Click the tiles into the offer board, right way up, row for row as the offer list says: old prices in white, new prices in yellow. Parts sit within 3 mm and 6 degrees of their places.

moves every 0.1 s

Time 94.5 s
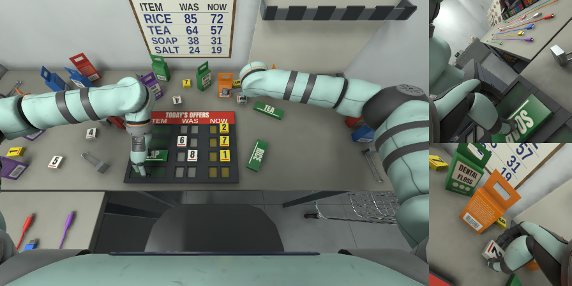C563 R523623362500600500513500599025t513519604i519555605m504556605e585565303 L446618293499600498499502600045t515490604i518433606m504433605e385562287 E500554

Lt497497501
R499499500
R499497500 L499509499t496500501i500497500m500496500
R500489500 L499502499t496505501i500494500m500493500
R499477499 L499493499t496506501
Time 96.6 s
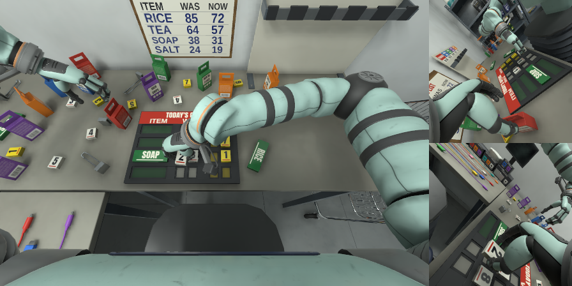C564 R472607291501600501400501508025t514519604i519556605m504556605e567565307 L411587329503600499402503479055t512495605i518427606m504426605e367536258 E500554

R491529484499490501500 L475515528501475501500
R497516494 L476519528500477501500
R500506498 L475522527500479502500
L475523527501481502500
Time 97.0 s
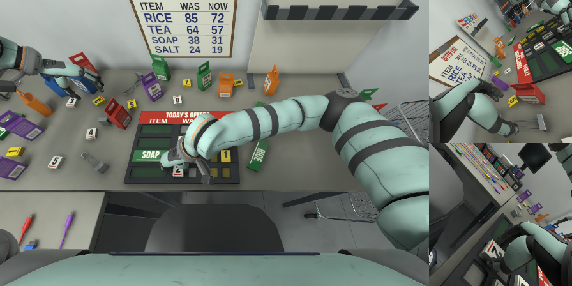C564 R470616287500600500400500500025t514519604i519556605m504556605e564572305 L399595342502600500416502445055t512495605i518427606m504426605e367540260 E500554

L475523528501483501500
R501499499 L476523527500485501500e509515521
L479522524500488502500e510515521
L483520520500491502500
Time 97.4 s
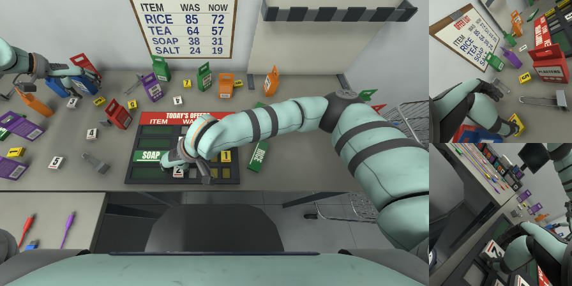C563 R470617287500600500400500500025t514519604i519556605m504556605e564572305 L387606355501600500432501427055t512495605i518427606m504426605e371547268 E500554

L490515512500495501500
L496507506
hold
L502499499
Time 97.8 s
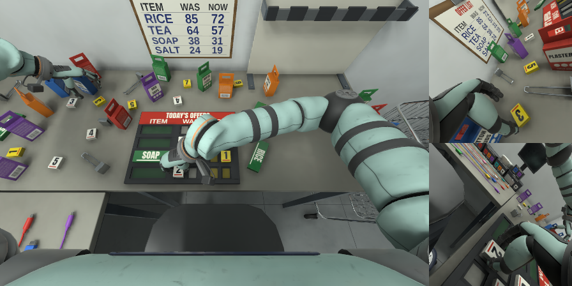C564 R470616287500600500400500500025t514519604i519556605m504556605e564572305 L384610358501600500435501424055t512495605i518427606m504426605e373551271 E500554

L502499499500500501500
L502499499
hold
R501499499 L501500499i500501500m500503500
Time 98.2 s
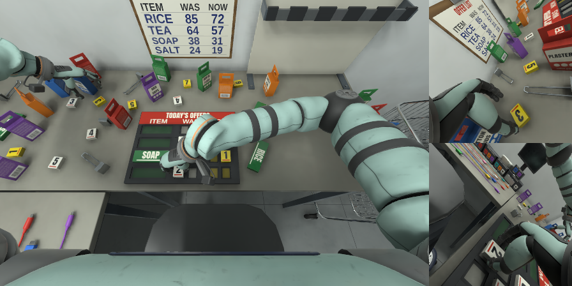C564 R470616287500600500400500500025t514519604i519556605m504556605e564572305 L384611359500600500435500424055t512495605i518427606m504426605e373551271 E500554

R501501499 L502508499t500498500i500504500m500505500
R501503499500501500500 L503516499m500505500
R501505499 L502521499t500497500i500504500m500505500
R501505499 L501521498i500504500m500505500
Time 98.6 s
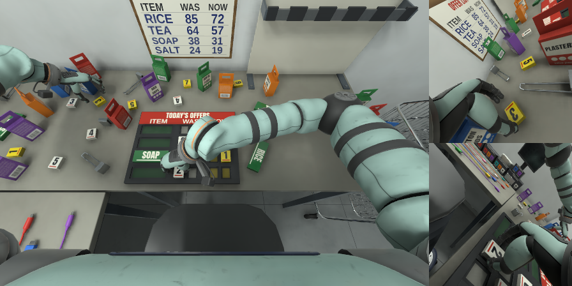C563 R470618287500600500400500501025t514519604i519556605m504556605e564573305 L384618359500600500435500424049t513493605i518431606m504432605e374555272 E500554

R501504499 L502516498t500498500i500505500m500505500
R501503499 L501509499t500497500i500505500m500505500
R501501499 L501503499i500505500m500505500
R501500499 Lt500496500i500506500m500505500
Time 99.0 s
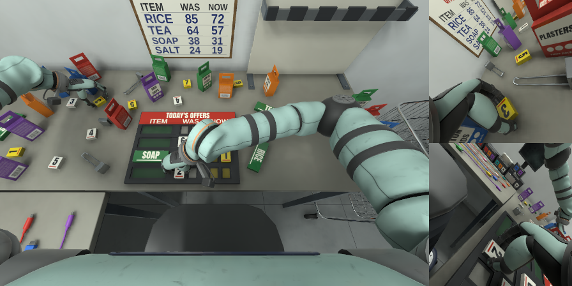C564 R470620287500600500400500501025t514519604i519556605m504556605e565575304 L384623359500600500435500424040t513490605i518437606m504438605e375558273 E500554

Li500506500m500505500
Lt500496500i500506500m500505500
Lt500499500i500502500m500501500
Lt501490499i500506499m500502499
Lt501481497i500510497m500505498
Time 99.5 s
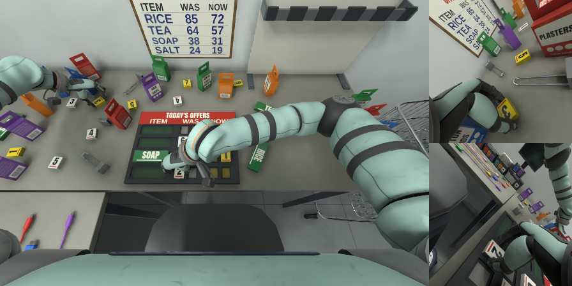C563 R470620287500600500400500501025t514519604i519555605m504556605e565575304 L384623359500600500435500424035t513489605i518442606m504441606e375558273 E500554

Lt502475494i499514495m500507497
hold
L502498498t502476494i499516495m500509497
hold
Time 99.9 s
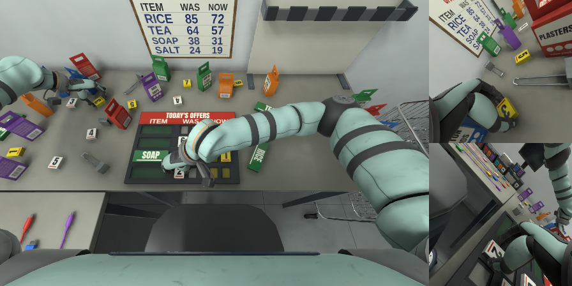C564 R470620287500600500400500501025t514519604i519555605m504556605e565575304 L384623358500600500435500424032t513487605i517442605m503442605e375558273 E500554

hold
hold
R501499499t501512498i499492498m500496499
Rt500501500i500499500m500499500
R501498499t500499500i500501500m500501500
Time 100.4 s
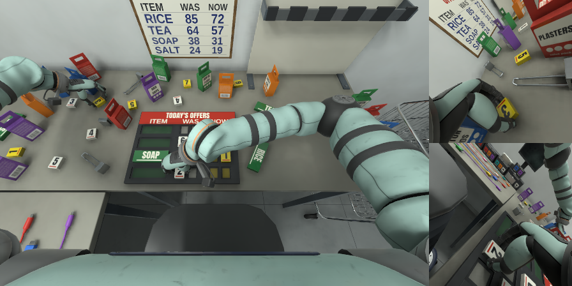C563 R470620287500600500400500501027t514517605i519556605m504557605e565575304 L384623358500600500435500424032t513487605i517442605m503442605e374558273 E500554

Rt500499500i500502500m500502500
R501497499t500499500i500502500m500502500
R501495499t500498500i500503500m500503500 L501497499
R501491499t500497500i500505500m500505500
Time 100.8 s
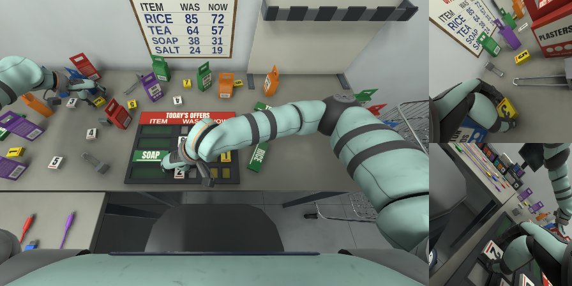C564 R470619287500600500400500501032t513515605i519559606m504560605e564574304 L384623358500600500435500424032t513487605i517442605m503442605e374558273 E500554

R499488499500500501500t500499500
R490490499500500504500t499500500i499503500
R482495498500500506500
R487503499m499500500
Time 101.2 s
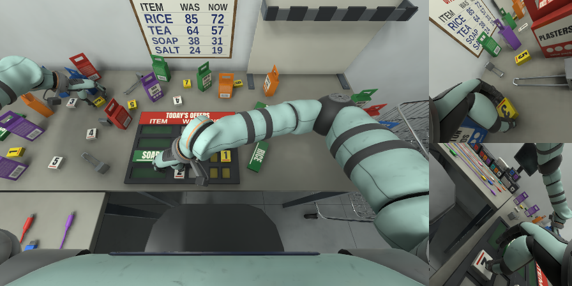C564 R464616287495600500400495501036t513515605i518563605m504563605e562574305 L384623358500600500435500424032t513487605i517442605m503442605e374558273 E500554

R496508499t500501500 Lt500476494
R501509499
R502512499
R501512499500500501500
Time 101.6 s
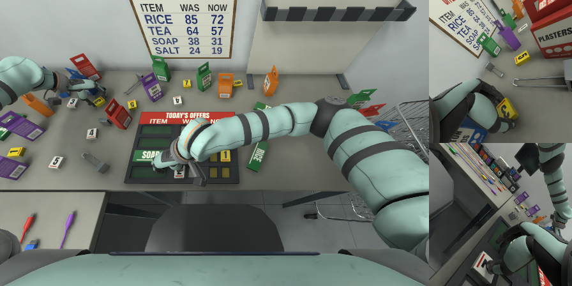C563 R464618288495600500400495501035t512515604i518563605m503563605e560576305 L384623359500600500435500424032t511487604i517442605m503442605e374558274 E500554

hold
R501511500
Rt502501501
R501509500t502498501i500504500m500503500 L500497500
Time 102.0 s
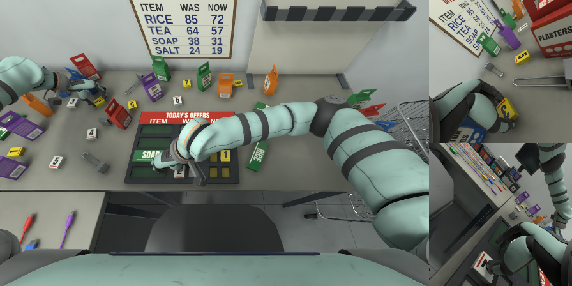C563 R464618287496600500400496501035t512515604i518563605m503563605e560575305 L384623359500600500435500424032t511487604i517442605m503442605e374558274 E500554

R501501499t502493501i500507500m500507500 L501492500
R501492500t502492501 L501485500
R503483503500502502500t502491501 L501473499t503476494
R508474507500504501500t500497500 L504463497501501500500
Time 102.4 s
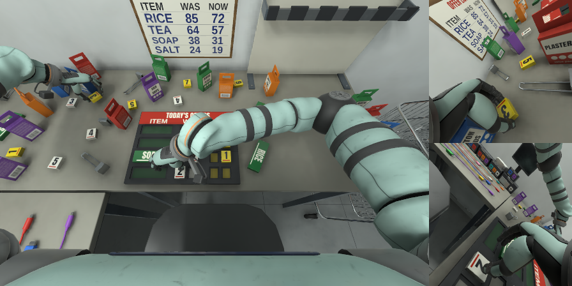C564 R465613288495600500400495503050t514507605i518570605m503570605e562573305 L385615358500600500435500424032t512487604i517442605m503442605e374554271 E500554

R516460521500509501500t499500500 L513459491501507500500e495478496
R524449537499515500500t499502500 L523459486500514500500
R530452549498519500500 L537460480499523500500
R534462556498522500500 L550461474499531500500
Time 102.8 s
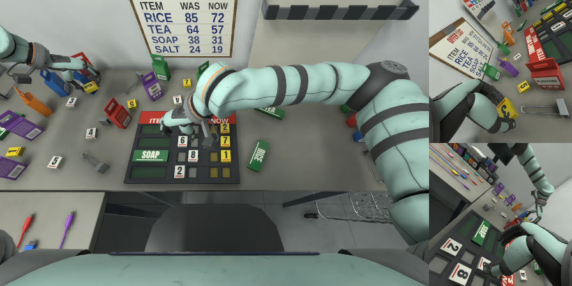C564 R473595303494600499403495522049t513509605i518570605m503570605e572557308 L394599353500600501421500439032t512487604i517442605m503442605e371545269 E500554

R536479558497523500500e530484494 L556466470500535500500
R536492558498523500500e525495492 L558473469500536499500
R536498558498523500500e521498492 L558484468499536499500
R536500559498523500500 L559494468499537499500
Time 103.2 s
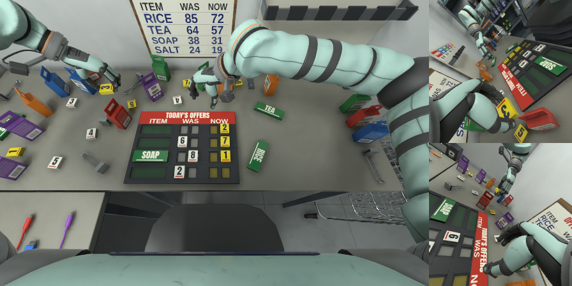C564 R491590333493600496419497559048t513509605i518570605m503570605e584553305 L422588338499600501400499495032t512487604i517442605m503442605e372542271 E500554

R536500559498524500500 L559499469499537499500
R536500559498524500500 L559499469499537500500
R537500559499523500500 L559499468499537500500e524507532
R536503558499523501500 L560500468499536499500e530507535
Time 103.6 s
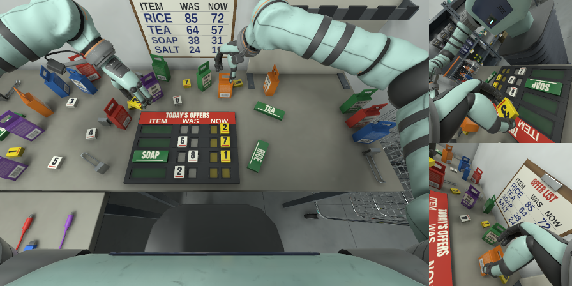C564 R506590360491599495445499584048t513509605i518570605m503570605e587551303 L447588325499600501413499549032t512487604i517442605m503442605e380545282 E500554

R535514556499523501500 L560505468499536499500
R533526553499522501500 L559513468499537499500
R526537541500517501500 L558522468499536500500
R518542528501511500500 L558529468500536500500
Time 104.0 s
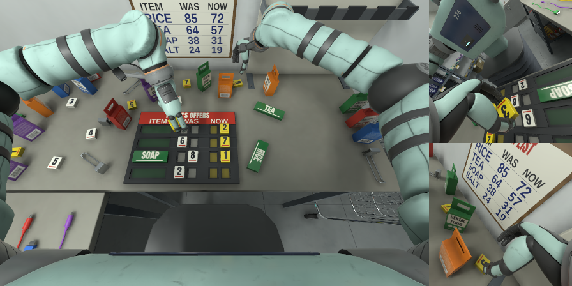C564 R519603381487599496471500596048t513509605i518570605m503570605e582556305 L473596311499600500452500588032t512487604i517442605m503442605e398551298 E500554

R509532513501506499500 L556532469500535499500
R502518503 L552532471500532499500
R499507499 L540530476501525499500
R499501498 L527527483501517499500
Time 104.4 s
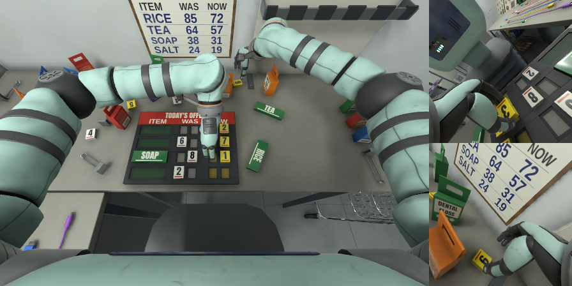C564 R520610383488599497474500597048t513509605i518570605m503570605e579561305 L493611300500600500494500600032t512487604i517442605m503442605e423562306 E500554

L514519491500509499500
L504510497
L500504499
hold
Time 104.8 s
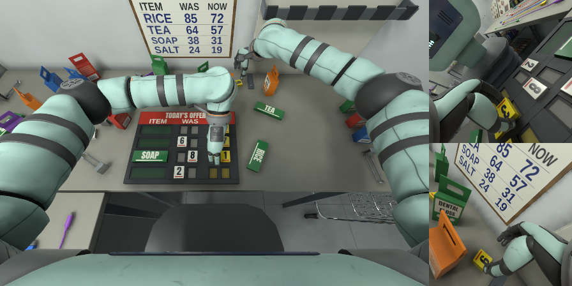C564 R520610383488599497474500597048t513509605i518570605m503570605e579561305 L496616299500600500499500600032t512487604i517442605m503442605e429566306 E500554

hold
hold
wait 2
R498498498 L498499500
hold
